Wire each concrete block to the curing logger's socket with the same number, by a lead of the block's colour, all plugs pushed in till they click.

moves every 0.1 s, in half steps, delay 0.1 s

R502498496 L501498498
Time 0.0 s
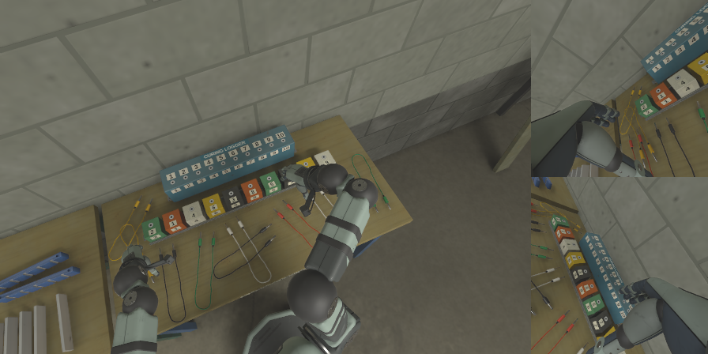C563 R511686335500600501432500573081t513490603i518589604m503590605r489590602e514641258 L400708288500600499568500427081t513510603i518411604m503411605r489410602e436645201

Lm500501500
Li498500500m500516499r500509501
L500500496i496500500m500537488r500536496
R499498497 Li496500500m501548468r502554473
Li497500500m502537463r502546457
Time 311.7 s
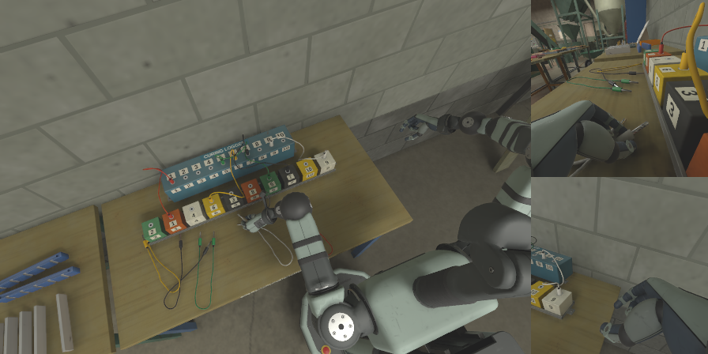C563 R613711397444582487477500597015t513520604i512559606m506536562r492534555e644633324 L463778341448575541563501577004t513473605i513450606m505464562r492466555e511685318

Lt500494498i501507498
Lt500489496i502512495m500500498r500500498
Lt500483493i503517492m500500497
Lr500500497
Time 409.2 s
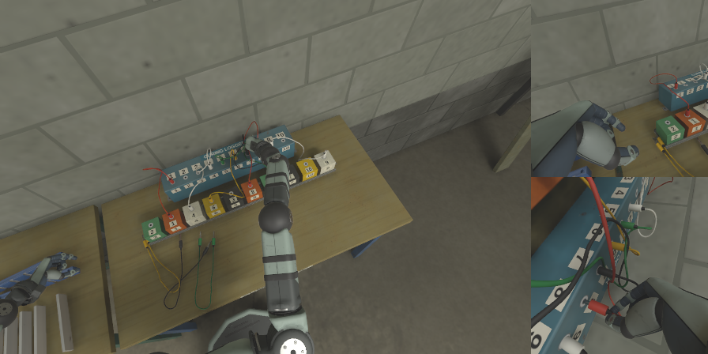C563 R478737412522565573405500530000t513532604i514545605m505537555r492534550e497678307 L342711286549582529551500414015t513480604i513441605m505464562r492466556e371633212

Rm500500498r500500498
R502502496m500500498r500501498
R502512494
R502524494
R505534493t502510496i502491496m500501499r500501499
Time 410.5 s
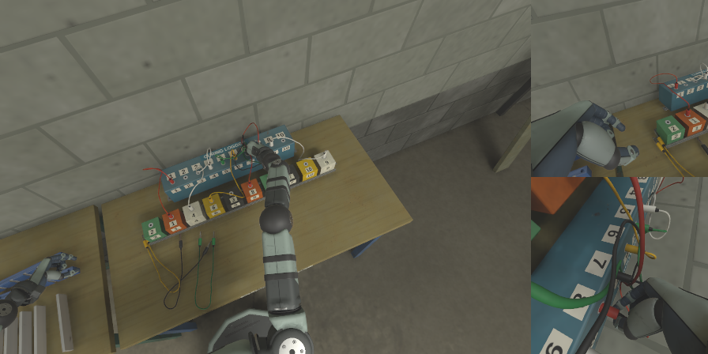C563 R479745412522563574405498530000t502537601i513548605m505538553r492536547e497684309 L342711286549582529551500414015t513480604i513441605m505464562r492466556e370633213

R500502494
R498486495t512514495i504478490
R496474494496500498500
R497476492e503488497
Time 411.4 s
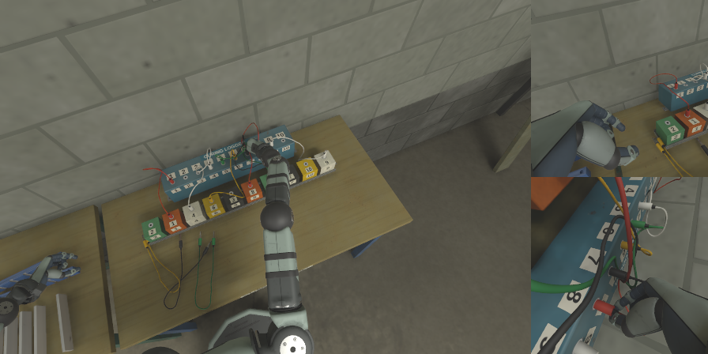C563 R479743413523565572405500530000t510537602i514545605m505538553r492536547e498681308 L342711287549582529551500414015t513480604i513441605m505464562r492466556e371633212

Rt504496501i500499499m500497504r500499504
R496496490t504488502i499508500m500499508
Rt504487502i499509500r500498506
R497494492t505487502i499509500r500499505
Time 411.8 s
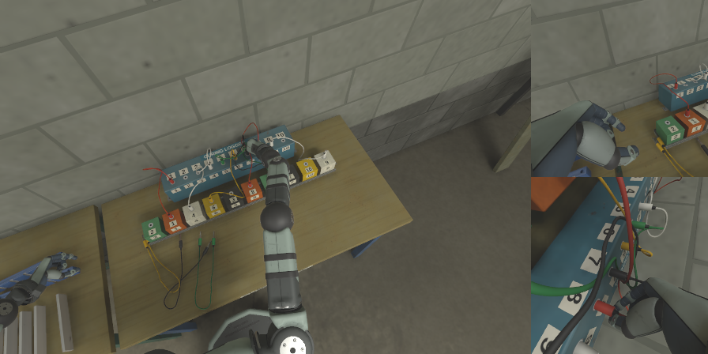C563 R479742412523565572405500530003t511528604i513551605m505536560r492535552e498681308 L342711286549582529551500414015t513480604i513441605m505464562r492466556e371633212

R498480495t504491501i500505500m500500502
R501466498t501502500i500499500m500500502
R501474498t499507500i500497500
Rt499507500
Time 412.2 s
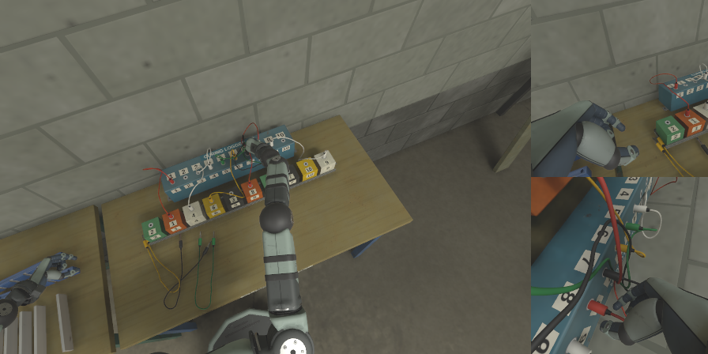C563 R479738412523565572405500530010t514523605i513555605m505536562r492534555e498678307 L342711286549582529551500414015t513480604i513441605m505464562r492466556e371634212

Rt499505500i500496500
Rt499505500
Rt500505500i501496501
Rt500505500i500496500
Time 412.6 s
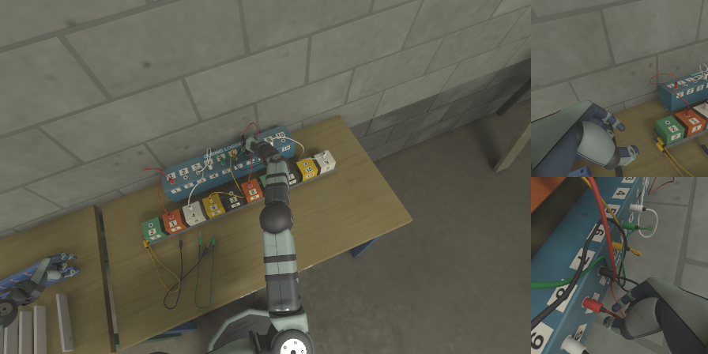C563 R478738412523565572405500530001t512530605i513551605m505537563r492534555e498678307 L342711286549582529551500414015t513480604i513441605m505464562r492466556e371634212

R501500498t500505500i500495500
R501502498t500505500i501494500
R500512496t500506500i501495500
R500522494t501507499i501494499
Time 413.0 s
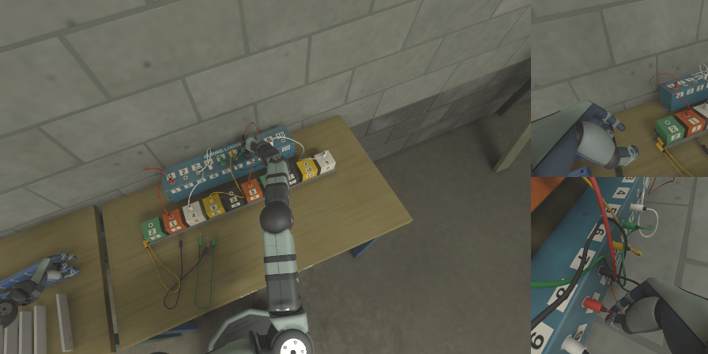C563 R479738412523565572405500530000t512534605i514546606m505537563r492534555e498679307 L342711286549582529551500414015t513480604i513441605m505464562r492466556e371634212

R500530494i501493498
R502536494t503512497i502488496m500500499
R502544494t505519493i503481492m500500497r500500498
R503550493t508526489i505475487
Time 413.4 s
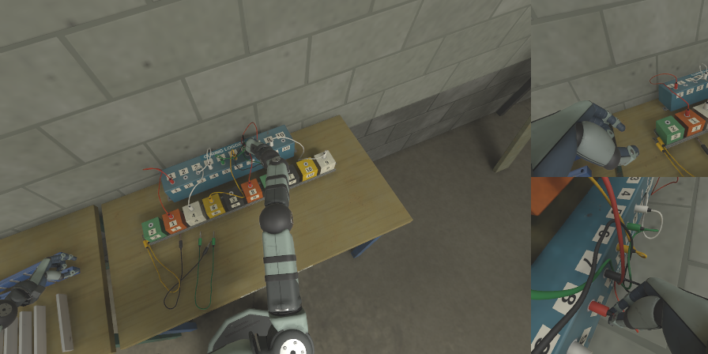C563 R478741412522563574405499530000t506536605i514544606m505537562r492534555e498681308 L342711286549582529551500414015t513480604i513441605m505464562r492466556e371634212

R506556492m500500497r500500497
R506562492m500500497
R506562490i505477488r500500498
Rm500500497r500500498
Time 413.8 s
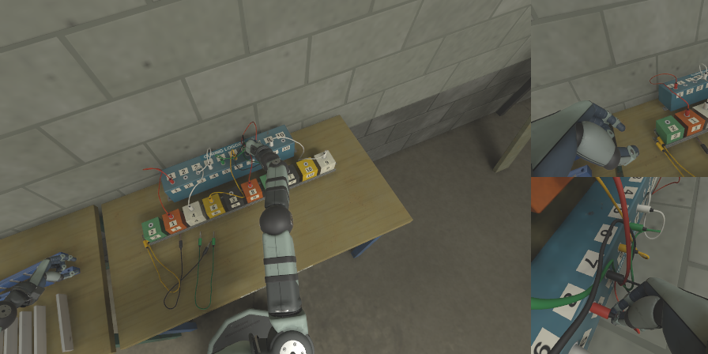C563 R478742412522561576405497530000t504540603i514543605m505538559r492534552e498683308 L342711285549582530551500414015t513480604i513441605m505464562r492466556e370634213

R507544492
R507526494r500500498
R506510496m500500497r500500498
R506496496
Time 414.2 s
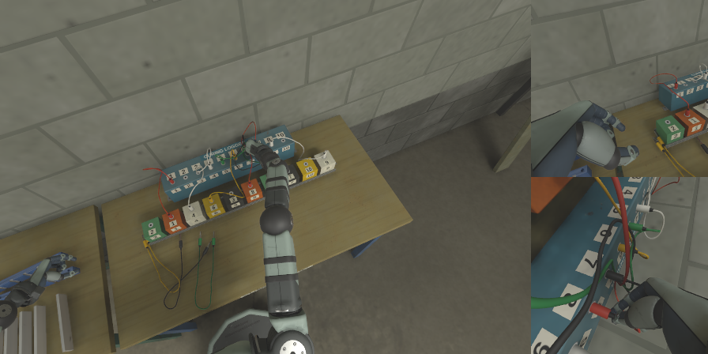C563 R478741412522564574405498530000t505541603i514542605m505539558r492534550e498682308 L342712286549582529551500414015t513480604i513441605m505464562r492466556e370634213

R506494496t509521491r500501498
Rm500500498
Rm500500498
Rr500501499
